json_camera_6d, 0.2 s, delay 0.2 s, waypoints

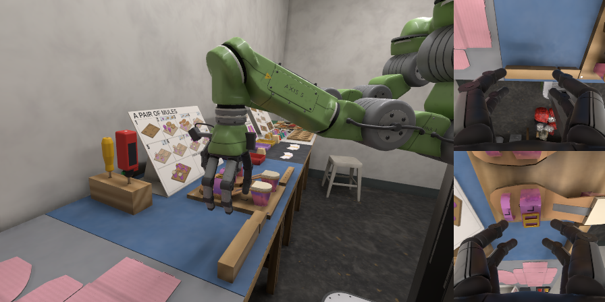R -24 61 716, -15 99 2, 90 15 -41, 69, tips 19 -42 147, 18 43 147, -18 31 147, -18 -30 147. L 6 91 474, -1 97 25, 41 -22 88, 75, tips 18 45 146, 18 -46 147, -18 -45 146, -18 45 146. Base. Camera 347, 4 -97 -26
{"right": {"position": [-0.024, 0.061, 0.716], "rotation": [0.410, 0.046, 0.911, 0.899, 0.146, -0.412], "gripper": 0.069, "thumb": [0.019, -0.042, 0.147], "index": [0.018, 0.043, 0.147], "middle": [-0.018, 0.031, 0.147], "ring": [-0.018, -0.030, 0.147]}, "left": {"position": [0.006, 0.091, 0.474], "rotation": [-0.912, -0.114, 0.394, 0.410, -0.225, 0.884], "gripper": 0.075, "thumb": [0.018, 0.045, 0.146], "index": [0.018, -0.046, 0.147], "middle": [-0.018, -0.045, 0.146], "ring": [-0.018, 0.045, 0.146]}, "base": [0.000, 0.000, 0.000]}

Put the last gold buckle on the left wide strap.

{"right": {"position": [-0.021, 0.049, 0.714], "rotation": [0.410, 0.051, 0.911, 0.899, 0.144, -0.413], "gripper": 0.076, "thumb": [0.018, -0.043, 0.147], "index": [0.018, 0.046, 0.146], "middle": [-0.018, 0.043, 0.147], "ring": [-0.018, -0.043, 0.147]}, "left": {"position": [0.008, 0.090, 0.473], "rotation": [-0.913, -0.125, 0.389, 0.408, -0.220, 0.886], "gripper": 0.075, "thumb": [0.018, 0.045, 0.146], "index": [0.018, -0.045, 0.147], "middle": [-0.018, -0.045, 0.146], "ring": [-0.018, 0.046, 0.146]}, "base": [0.000, 0.000, 0.000]}
